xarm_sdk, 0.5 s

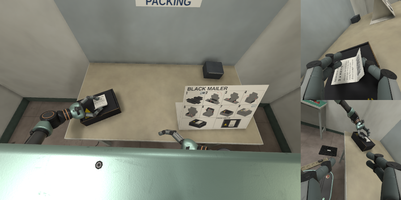R 203 -45 1020, 26 85 -46, 92 -6 39, 75, tips 0 -46 145, 12 45 146, -12 46 147. L 438 322 913, 57 -74 -36, -79 -39 -47, 43, tips 0 31 145, 12 -30 147, -12 -30 146. Base. Head 2 62. Camera 114 3 1593, 47 1 -88, 3 -100 0
right.set_servo_cartesian([203.5, -44.9, 1019.6, 139.8, -52.8, 120.0])
right.set_gripper_position(505)
right.move_thumb(0.0, -46.4, 145.4)
right.move_index(11.5, 45.2, 146.5)
right.move_middle(-11.5, 46.0, 146.9)
left.set_servo_cartesian([438.4, 322.0, 912.8, -127.4, -54.0, -110.5])
left.set_gripper_position(293)
left.move_thumb(0.0, 30.8, 145.4)
left.move_index(11.5, -29.7, 146.9)
left.move_middle(-11.5, -29.7, 146.3)
base.move(0.0, 0.0, 0.0)
head.move(1.8, 62.1)

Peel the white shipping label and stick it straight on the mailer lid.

right.set_servo_cartesian([203.5, -44.8, 1019.5, 139.7, -52.8, 120.0])
right.move_thumb(0.0, -46.5, 145.4)
right.move_index(11.5, 45.9, 146.4)
right.move_middle(-11.5, 45.6, 146.4)
left.set_servo_cartesian([442.4, 322.0, 901.3, -160.0, -63.9, -82.4])
left.set_gripper_position(294)
left.move_thumb(0.0, 30.9, 145.2)
left.move_index(11.5, -29.8, 146.8)
left.move_middle(-11.5, -29.8, 146.3)
base.move(-0.1, -0.1, 0.0)
